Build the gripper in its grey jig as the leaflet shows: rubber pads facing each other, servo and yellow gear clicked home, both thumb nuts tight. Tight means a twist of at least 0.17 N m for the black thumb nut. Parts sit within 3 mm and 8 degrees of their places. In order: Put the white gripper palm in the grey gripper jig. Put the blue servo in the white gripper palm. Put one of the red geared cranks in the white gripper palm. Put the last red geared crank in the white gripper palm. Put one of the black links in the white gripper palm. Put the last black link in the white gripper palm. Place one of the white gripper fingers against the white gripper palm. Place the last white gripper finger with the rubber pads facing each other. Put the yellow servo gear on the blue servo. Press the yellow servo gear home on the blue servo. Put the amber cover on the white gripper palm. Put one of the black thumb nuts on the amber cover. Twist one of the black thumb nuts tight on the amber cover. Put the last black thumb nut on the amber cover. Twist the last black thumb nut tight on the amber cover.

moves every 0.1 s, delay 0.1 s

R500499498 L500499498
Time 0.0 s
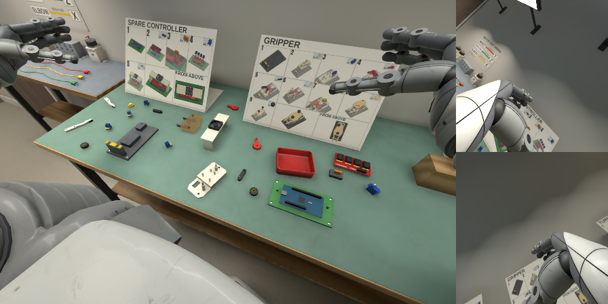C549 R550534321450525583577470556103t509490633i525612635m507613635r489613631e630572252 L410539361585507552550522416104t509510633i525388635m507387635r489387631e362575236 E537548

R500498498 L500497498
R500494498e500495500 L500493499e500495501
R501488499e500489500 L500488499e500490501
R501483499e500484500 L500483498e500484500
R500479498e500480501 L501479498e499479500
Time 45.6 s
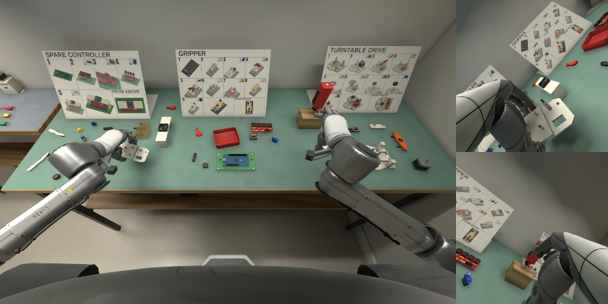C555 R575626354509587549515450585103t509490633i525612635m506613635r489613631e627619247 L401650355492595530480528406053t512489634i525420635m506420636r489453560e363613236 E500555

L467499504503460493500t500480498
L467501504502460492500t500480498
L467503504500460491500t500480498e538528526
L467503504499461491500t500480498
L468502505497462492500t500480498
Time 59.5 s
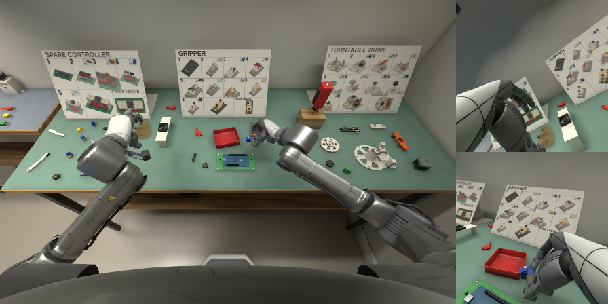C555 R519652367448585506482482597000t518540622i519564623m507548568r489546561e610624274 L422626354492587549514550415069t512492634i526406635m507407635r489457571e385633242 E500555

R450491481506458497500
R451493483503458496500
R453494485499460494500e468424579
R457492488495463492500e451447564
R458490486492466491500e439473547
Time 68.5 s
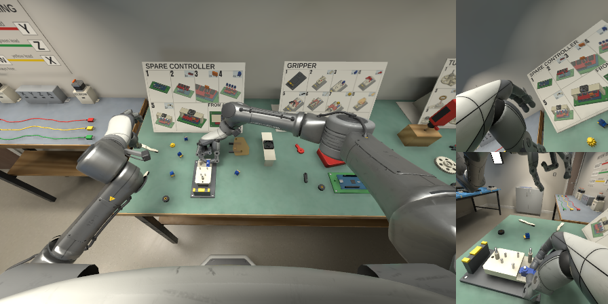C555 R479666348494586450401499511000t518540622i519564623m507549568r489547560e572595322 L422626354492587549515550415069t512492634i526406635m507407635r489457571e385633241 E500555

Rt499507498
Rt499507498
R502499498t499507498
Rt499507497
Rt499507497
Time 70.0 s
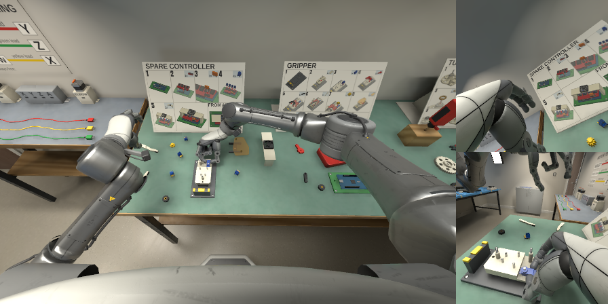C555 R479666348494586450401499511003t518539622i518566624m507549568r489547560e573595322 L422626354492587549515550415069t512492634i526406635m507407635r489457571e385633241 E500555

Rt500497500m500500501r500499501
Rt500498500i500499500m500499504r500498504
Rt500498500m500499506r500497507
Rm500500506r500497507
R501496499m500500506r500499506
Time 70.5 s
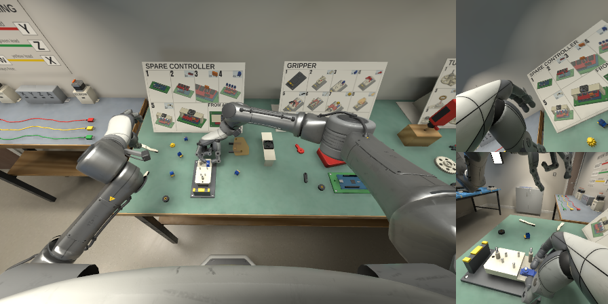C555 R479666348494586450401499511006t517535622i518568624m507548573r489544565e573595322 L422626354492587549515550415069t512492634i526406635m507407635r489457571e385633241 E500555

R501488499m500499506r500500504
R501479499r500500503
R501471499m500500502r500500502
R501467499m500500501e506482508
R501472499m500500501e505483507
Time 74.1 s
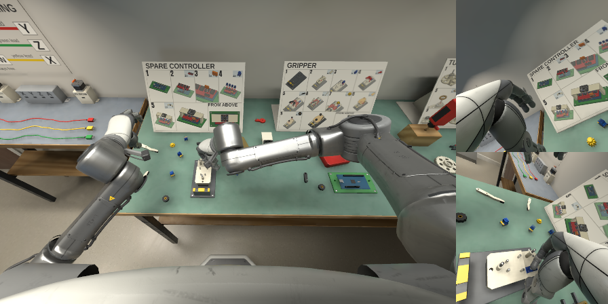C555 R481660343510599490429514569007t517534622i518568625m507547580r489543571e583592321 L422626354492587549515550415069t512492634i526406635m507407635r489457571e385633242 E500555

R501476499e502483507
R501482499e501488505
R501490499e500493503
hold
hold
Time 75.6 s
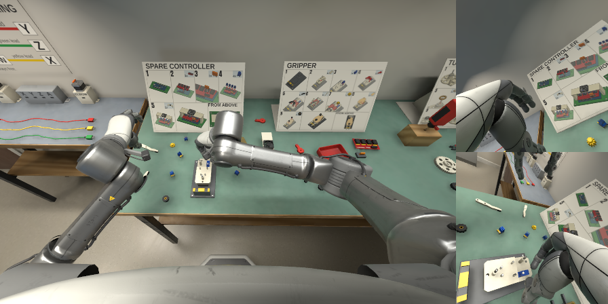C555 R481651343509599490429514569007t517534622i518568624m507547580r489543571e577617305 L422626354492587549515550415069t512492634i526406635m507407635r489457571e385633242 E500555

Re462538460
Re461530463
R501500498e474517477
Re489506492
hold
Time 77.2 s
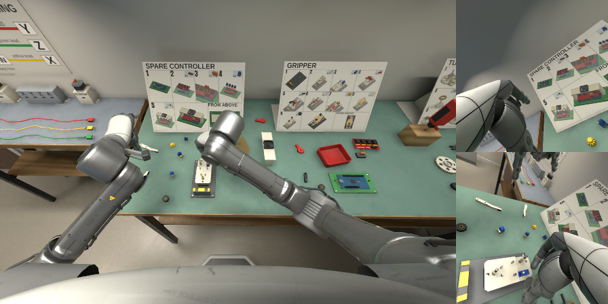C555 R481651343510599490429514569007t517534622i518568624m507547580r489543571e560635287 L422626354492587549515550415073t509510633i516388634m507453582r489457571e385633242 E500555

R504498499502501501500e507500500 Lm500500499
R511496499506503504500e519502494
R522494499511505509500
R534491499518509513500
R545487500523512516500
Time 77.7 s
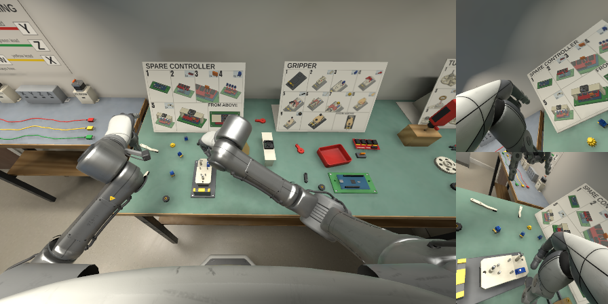C555 R486650343504600498431504572007t517534622i518568624m507547580r489543571e568636283 L422626354492587549515550415073t509510633i516388634m507453580r489457571e386633242 E500555

R554484500525514516500
R558482501522516514500
R558480503518517511500
R557479504513517508500
R557480505508517505500
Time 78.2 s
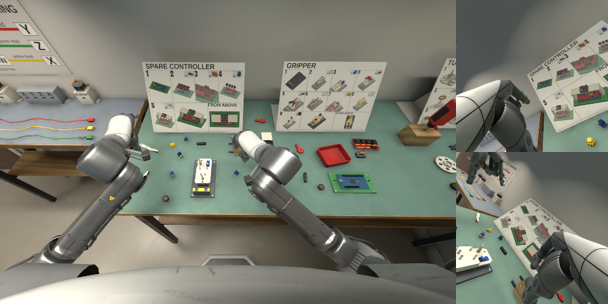C555 R514640347484590540458457580007t517534622i518568624m507547580r489543571e587644248 L422626355492587549514550415073t509510633i516388634m507453580r489457571e385633242 E500555

R558482506503517503500
R559485507499518501500
R559488507496518500500
R559489507495519500500e510496504
R558490507497518499500
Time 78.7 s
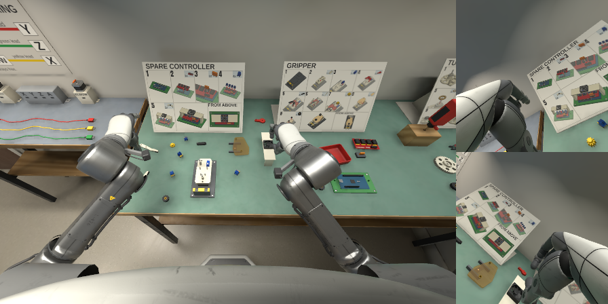C555 R541633350492589545483454587007t517534622i518568624m507547580r489543571e591643242 L422626355492587549514550415073t509510633i516388634m507453580r489457571e385633242 E500555

R555490506500517499500
R550489504502516499500
R543490503504514499500
R534492502505512499500
R524494502505509499500
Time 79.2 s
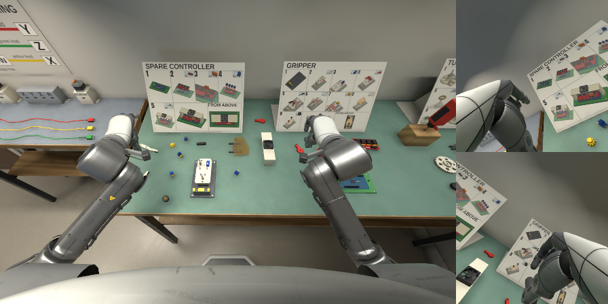C555 R568628353504589545508454589007t517534622i518568624m507547580r489543571e595642241 L422626355492587549514550415073t509510633i516388634m507453580r489457571e385633242 E500555

R514496501503505499500
R507498500
hold
hold
hold
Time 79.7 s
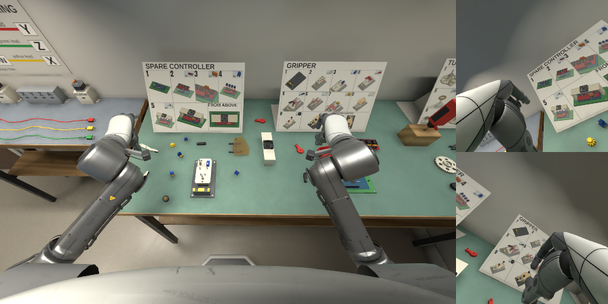C555 R575626354509587549515450586007t517534622i518568624m507547580r489543571e594642239 L422626355492587549514550415073t509510633i516388634m507453580r489457571e385633242 E500555

hold
hold
R499499499
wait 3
B501498500
B503489500
B506476500
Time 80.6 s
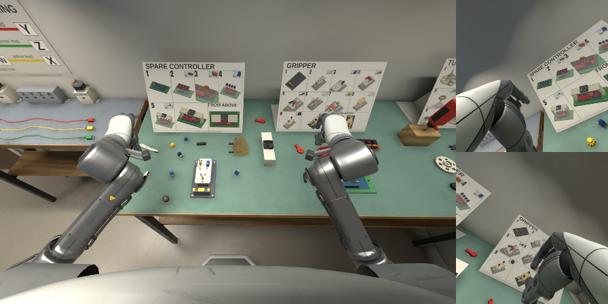C555 R575626354509587549515450585007t517534622i518568624m507547580r489543571e594643239 L422626355492587549515550415073t509510633i516388634m507453580r489457571e385633242 E500555

B510462499
B513452499
B515443499
B516440499
R498498498501500500500 B516439499
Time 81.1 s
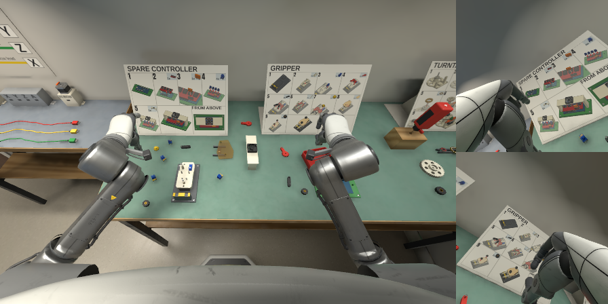C555 R576626354509587549515451586007t517534622i518568624m507547580r489543571e594642239 L422626355492587549514550414073t509510633i516388634m507453580r489457571e385633243 E500555

R499499499 B515443499
B513449499
B511458499
B508470499
B504485499
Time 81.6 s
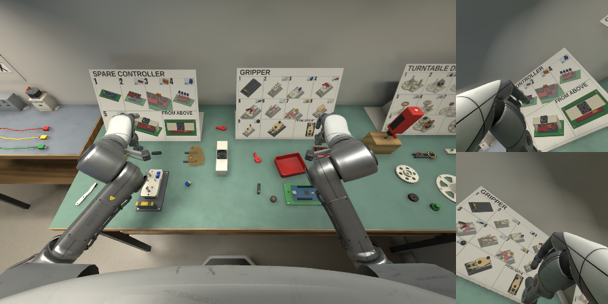C555 R575626354509587549515450585007t517534622i518568624m507547580r489543571e592643239 L421626354492587549514550415073t509510633i516388634m507453580r489457571e384633242 E500555

hold
hold
hold
hold
hold
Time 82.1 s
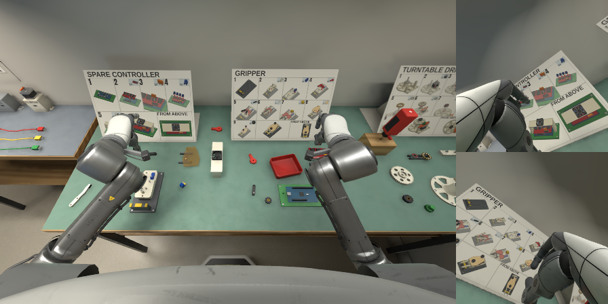C555 R575626354509586549515450585007t517534622i518568624m507547580r489543571e595643239 L422626355492587549515550415073t509510633i516388634m507453580r489457571e386633242 E500555

R502500499
hold
hold
hold
hold
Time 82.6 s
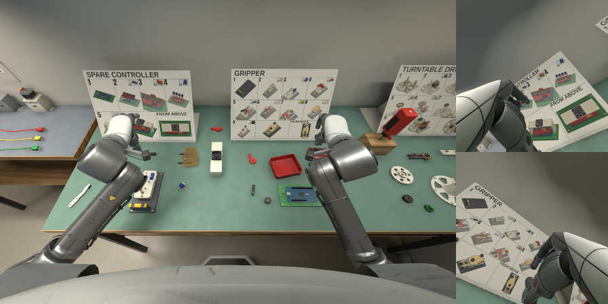C555 R575626354509587549515450585007t517534622i518568624m507547580r489543571e594643239 L422626355492587549515550415073t509510633i516388634m507453580r489457571e385633242 E500555

L502498491t501495501i500502501
L506498484499501500500t501492501i500505501
L521504489495502500500t502489501i500508501
L536512502492503501500t502489500i500509500
L549516515490504501500t502490499i500505499
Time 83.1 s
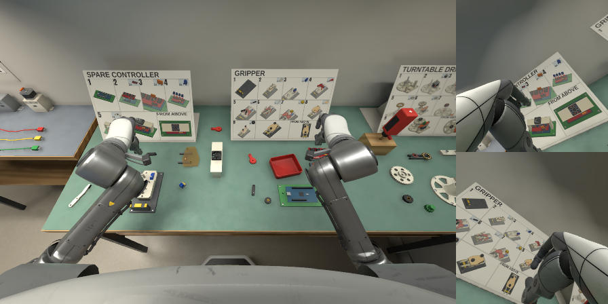C555 R575626354509586549515450585007t517534622i518568624m507547580r489543571e594643239 L425627351493588547513547413061t510502634i516397637m507453580r489457571e386634242 E500555

L555516522489505501500t502490496e530507552
L556518524490506501500t502490493i500504499
L554521523490506502500t503490490i500507496
L551527521490505502500t502490492i500510493
L549531521489505501500t502490495i500510490
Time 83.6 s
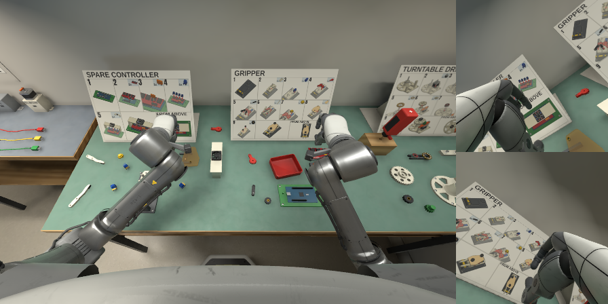C555 R575626354509587549515450585007t517534622i518568624m507547580r489543571e593643239 L455639362493595529503529404037t514484625i516408634m507453580r489457571e407638268 E500555

L549532522488505502500t501492498i500509491e535496536
L547529526487505502500i501509494
L535523536489504502500i501510498
L522517546493503501500i501511500
L509513551497501500500t500498500i500504500
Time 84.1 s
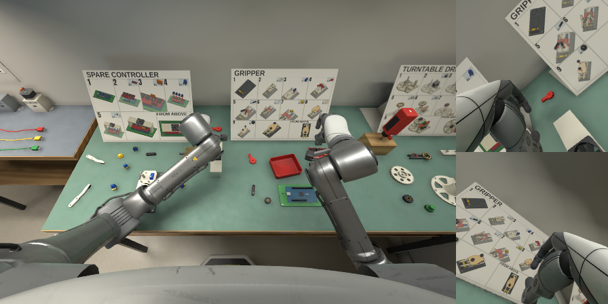C555 R575626354509587549515450585007t517534622i518568624m507547580r489543571e593643239 L477654376489599509495508400020t516475622i517424623m507453580r489457571e425633288 E500555

L502511552t500497500i500504500
L498509547t500497500e511480528
L497509539t501496500e508482523
L497511523t500498499i500502499e505490513
L497512509t500494499i501506498m500500498r500500498e499495506
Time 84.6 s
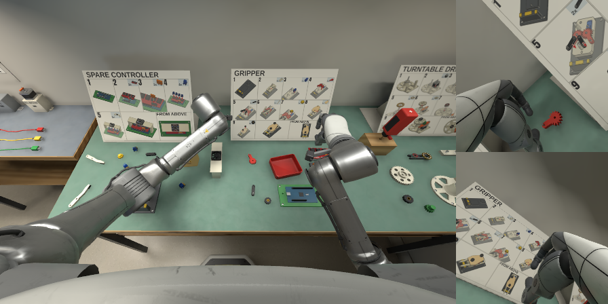C555 R575626353509587549515450585007t517534622i518568624m507547580r489543571e593643238 L480660398489599506494506400014t516471622i518429624m507453580r489457571e431625300 E500555

L497508501t500498500i500501500m500500501r499500500e496498502
Lt500496499i500503499m500500499r500500499
Lt500501501i500498501m500500501r500500501
hold
L499501499
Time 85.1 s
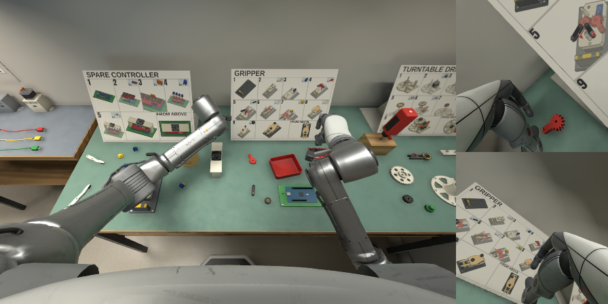C555 R575626353509587549515450585007t517534622i518568624m507547580r489543571e593643238 L479663401490599507494507400008t517467621i518432623m507453579r489457570e430624301 E500555

L500507498500499499500
L500514498500498499500
L500517498500498500500
L499517499
L500515499
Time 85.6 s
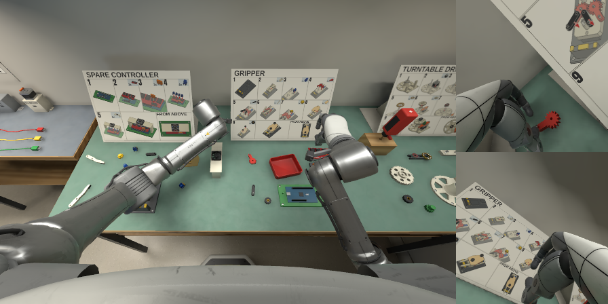C555 R575626353509587549515450585007t517534622i518568624m507547580r489543571e593643238 L479668401490599507497507400010t517468622i518430623m507453580r489457571e432625300 E500555

L500512499
L499506498
hold
hold
hold
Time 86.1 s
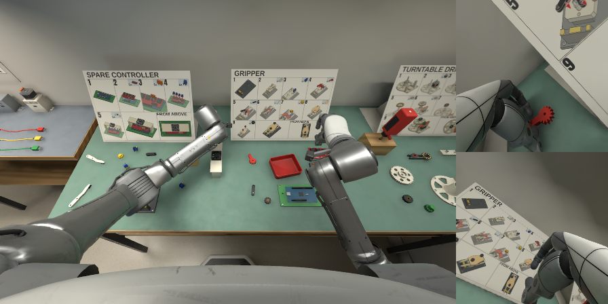C555 R575626354509587549515450585007t517534622i518568624m507547580r489543571e593643239 L479673401490599507497507400009t517467621i518430623m507453580r489457571e433626300 E500555

L499501500t500500501i500501500
Lt500497501i500504500
hold
Li500505500
Lt500496500i500505500
hold
Lt501496500i501505500
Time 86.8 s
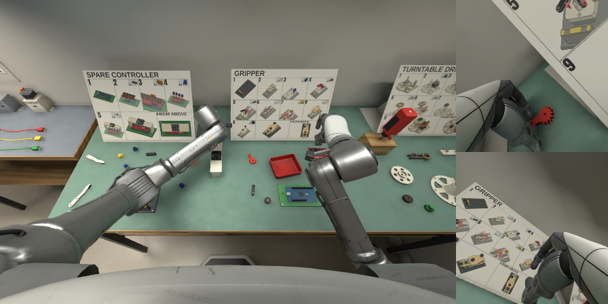C555 R575626354509587549515450585007t517534622i518568624m507547580r489543571e593643239 L479673401490599507497507400004t517465622i519436624m507453580r489457571e433626300 E500555

Lt501496500
Lt500501500i500500501
Lt500499500i500503499r500500499
L500501498t500496499i501505498m500500497r500500497
hold
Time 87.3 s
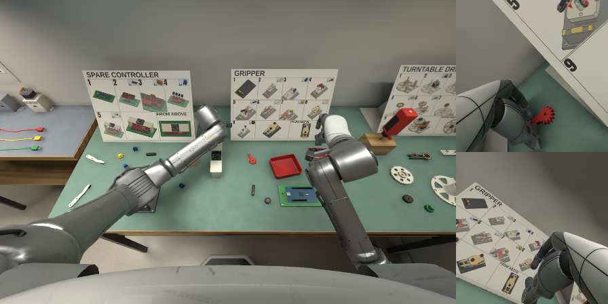C555 R575626353509587549515450585007t517534622i518568624m507547580r489543571e593643238 L479673401490599507497507400002t517463622i519437624m507453580r489457571e433626300 E500555

Lt500495499i501505498m500500496r500500497
Lm500500497r500500497
Lm500500497r500500497
L499499498t500496499m500500497r500500497
L499491498
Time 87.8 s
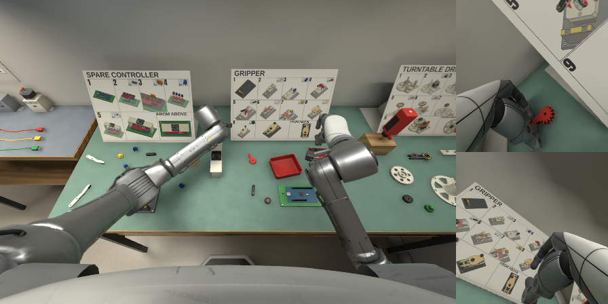C555 R575626353509587549515450585007t517534622i518568624m507547580r489543571e593643238 L479673401490599507497507400000t518462622i519438623m507453575r489456566e433626299 E500555

L499480498t500496499m500500497r500499497e491493507
L499468495e488492508
L499462488m500500497r500499498e488495504
L499466471e487505492
L499475456m500499498r500499499e485513481
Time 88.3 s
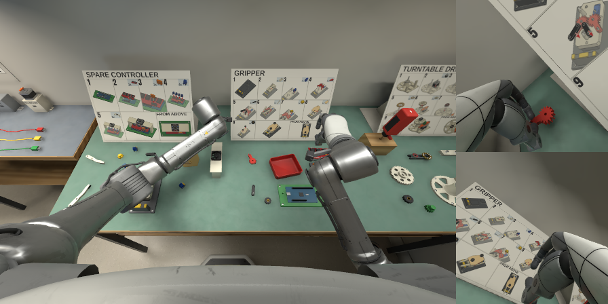C555 R575626353509587549515450585007t517534622i518568624m507547580r489543571e593643238 L479662399490599508497507400000t518462622i519438623m507453571r489455562e428624301 E500555

L498483446e485518474
L495487443501499500500e485519469
L483491444505496499500e478521459
L470494447509493497500e471521450
L457494452511490497500e466519445
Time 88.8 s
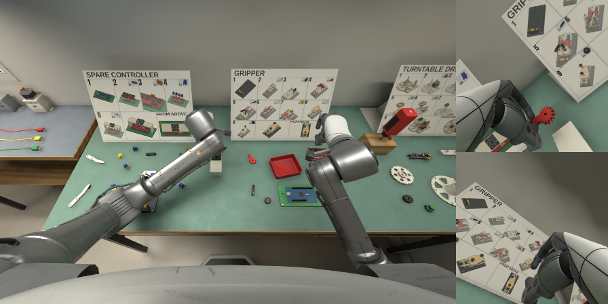C555 R575626353509587549515450585007t517534622i518568624m507547580r489543571e593643238 L476652373491599512499512401001t518462622i519438623m507452569r489455561e418634285 E500555

L449493457511488497500e466514444
L447491460509487498500e468508447
L447491461507487499500e471503450
L447493462503487500500e474500454
L447498462500487500500e476497456
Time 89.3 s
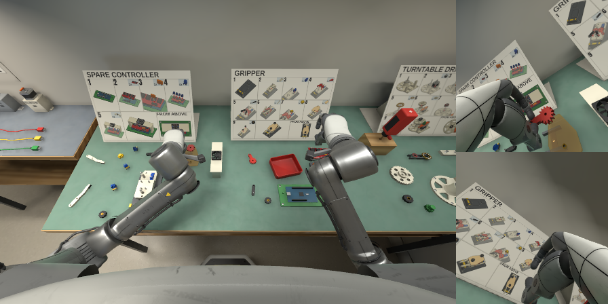C555 R575626354509587549515450585007t517534622i518568624m507547580r489543571e594643239 L449648350492595529522530407001t518462622i519438623m507452569r489455561e399640252 E500555

L447503463496487500500e478495459
L447506463493487500500e480493463
L449506465490487500500e482492470
L452504467487488500500e484491478
L457501471486490499500e486491487
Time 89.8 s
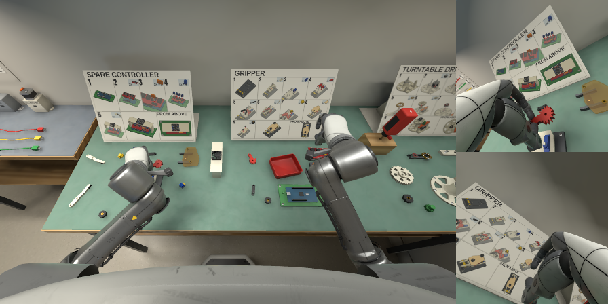C555 R575626354509587549515450585007t517534622i518568624m507547580r489543571e594643239 L423650332488598516542520412001t518462622i519438623m507452569r489455561e388636234 E500555

L464501477486491498500e488493493
L478506486491494499500
L490510493495497500500
L497508497
hold
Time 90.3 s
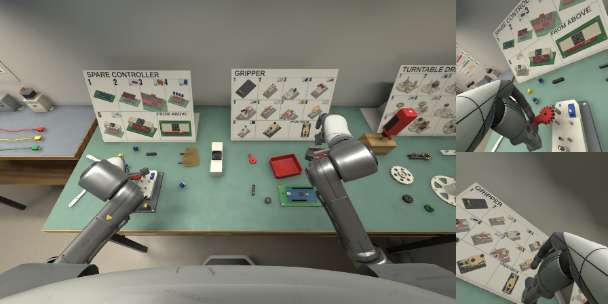C555 R575626354509587549515450585007t517534622i518568624m507547580r489543571e594643239 L410653323490600499552504415001t518462622i519438623m507452569r489455561e385634230 E500555

L500500499
hold
hold
hold
L502505499501500501500
L503510500
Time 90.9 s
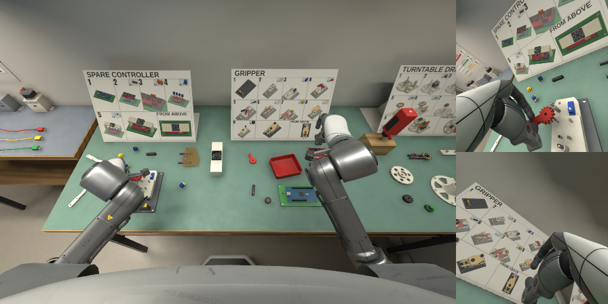C555 R575626354509587549515450585007t517534622i518568624m507547580r489543571e594643239 L410654323490599499552504415001t518462622i519438623m507452569r489455561e385634230 E500555

L502512499
L501510499
L501506499
hold
L500500499
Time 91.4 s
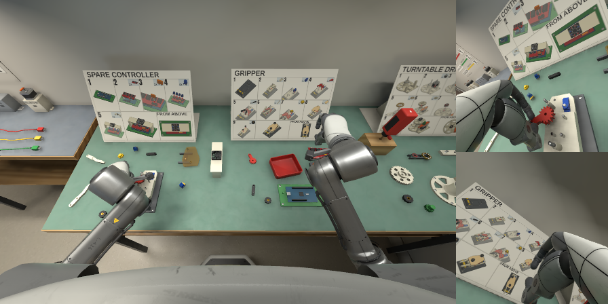C555 R575626354509587549515450585007t517534622i518568624m507547580r489543571e594643239 L411659323489599499552505415001t518462622i519438623m507452569r489455561e387635228 E500555

hold
L500499499500501501500
L501499499499501502500t501495498m500499500r500499500
L501499500499501504500
L501499500499500504500
L501500499
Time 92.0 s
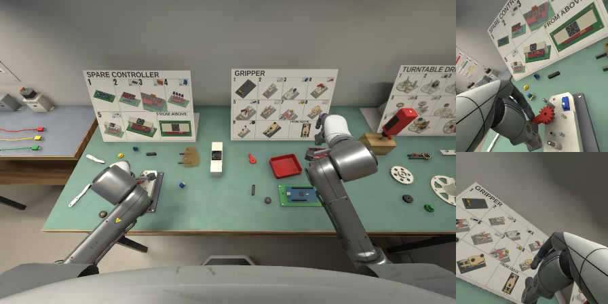C555 R575626354509587549515450585007t517534622i518568624m507547580r489543571e594643239 L411659323484599498551506414001t518462622i519438623m507451569r489454561e387635230 E500555

L501503499
L500504499
L499503499
hold
L499501500
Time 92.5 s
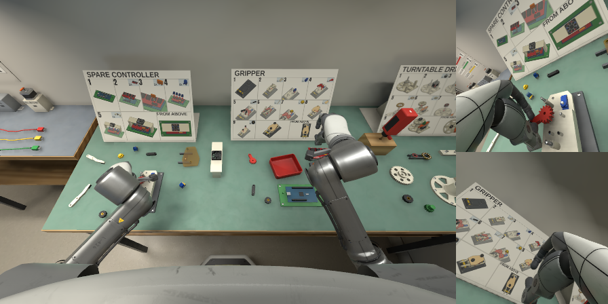C555 R575626354509587549515450585007t517534622i518568624m507547580r489543571e594643239 L410661323484599498551506414001t518462622i519438623m507451569r489454561e387635229 E500555

hold
L499500499
L499500498
L500500497
hold
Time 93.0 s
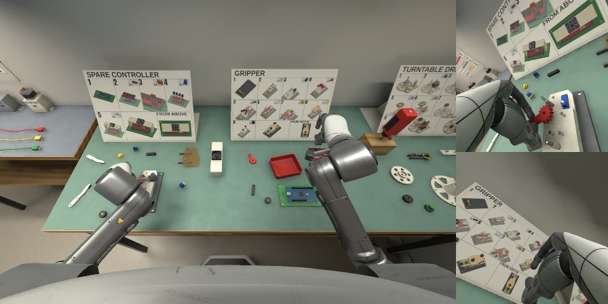C555 R575626354509587549515450585007t517534622i518568624m507547580r489543571e594643239 L410661323484599498551506414001t518462621i519438623m507451569r489454561e387635229 E500555

L501500498
L502500499
hold
L501500500
L500500501
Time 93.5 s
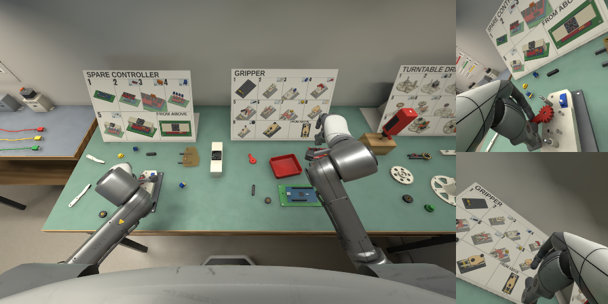C555 R575626354509587549515450585007t517534622i518568624m507547580r489543571e594643239 L411662323484599498551506414001t518462621i519438624m507451569r489454561e387635229 E500555

L500500501
L500501500501500498500
L500503499501500497500
L500503498501500497500e496497496
Le497498498
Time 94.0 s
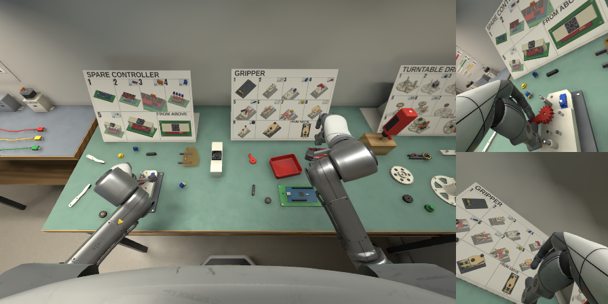C555 R575626354509587549515450585007t517534622i518568624m507547580r489543571e594643239 L410663323487599499551505414001t518462621i519438624m507451569r489454561e387635228 E500555

L501501499
hold
hold
hold
Lt500498499i500502499
Lt500501500i500501500
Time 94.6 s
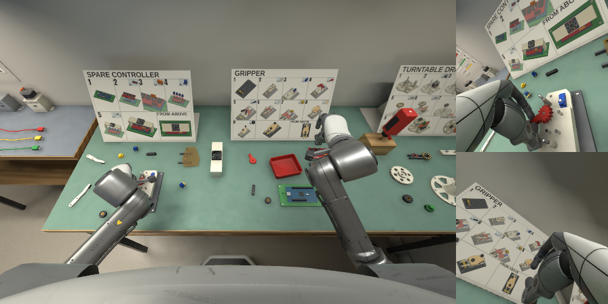C555 R575626354509587549515450585007t517534622i518568624m507547580r489543571e594643239 L411663323488599499551505414001t518462621i519438624m507451569r489454561e387634227 E500555

Li500499500
hold
Lt500501500i500499500
Li500499500
Lt500502500i500498500
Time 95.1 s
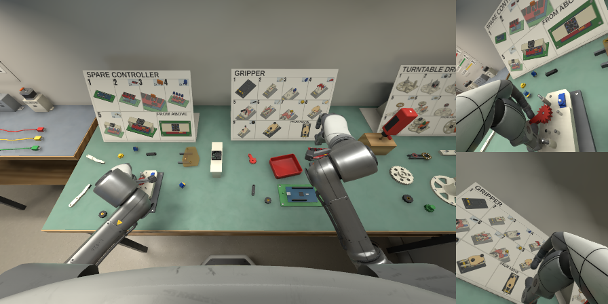C555 R575626354509587549515450585007t517534622i518568624m507547580r489543571e594643239 L411663323488599499551505414004t517464621i519436624m507451569r489454561e387634227 E500555

hold
Li500497500m500501504r500501503
Lm500501506r500502506
Li499498500m500500506r500503507
Lt500501501m500500506r500501506
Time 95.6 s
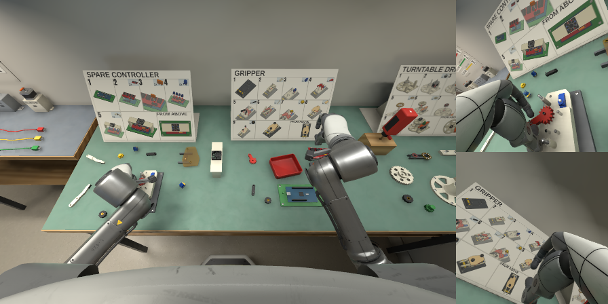C555 R575626354509587549515450585007t517534622i518568624m507547580r489543571e594643239 L411663323488599499551505414006t517465621i519433624m507452574r489456567e387634227 E500555

L500495499m500501505r500501504
L500487499m500500502
L499479499m500500502
L498473498m500500502r500500501
L497473497
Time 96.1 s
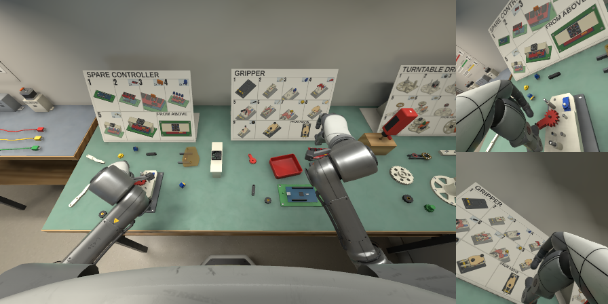C555 R575626354509587549515450585007t517534622i518568624m507547580r489543571e594643239 L410657323488599499551505414007t517466622i518432624m507453578r489457571e386634228 E500555

L495480496
L494488496e492495502
hold
hold
hold
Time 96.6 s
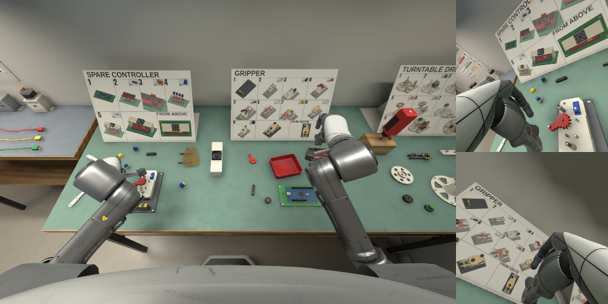C555 R575626354509587549515450585007t517534622i518568624m507547580r489543571e594643239 L408650322488599499551505414007t517466622i518432624m507453580r489457571e383633230 E500555

hold
hold
L509499501504504501500t500502500i500498500
L518498504508508502500
L530497508514513503500
L541497512518517503500t500501500
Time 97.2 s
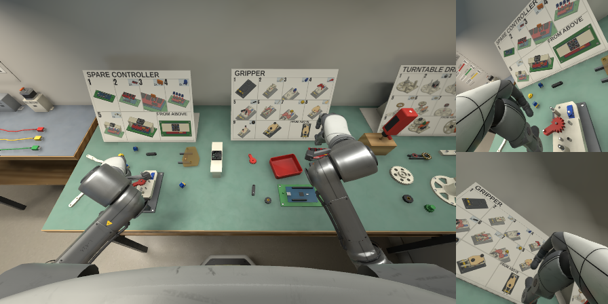C555 R575626354509587549515450585007t517534622i518568624m507547580r489543571e594643239 L413650324486599508544513411009t517467622i518430624m507453580r489457571e384633229 E500555

L550498514520521503500e502501491
L555499516520524502500e500499496
L557500518517526501500e499500504
L557500519514526501500e500501513
L556500520511526501500e499501524
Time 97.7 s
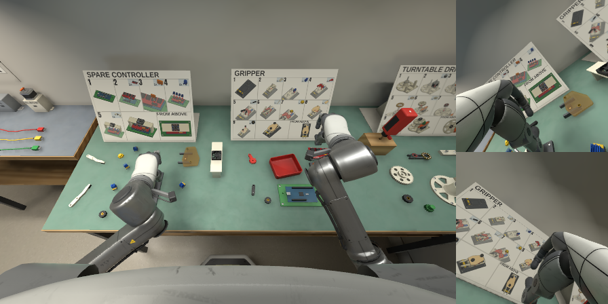C555 R575626354509587549515450585007t517534622i518568624m507547580r489543571e594643239 L443649335492589545502545411010t517468622i518430624m507453580r489457571e386634230 E500555

L556500520508526500500e498499533
L556500521504525501500e498497543
L556500522501525502500e499494553
L556499523499525503500e500489563
L556498523496526504500
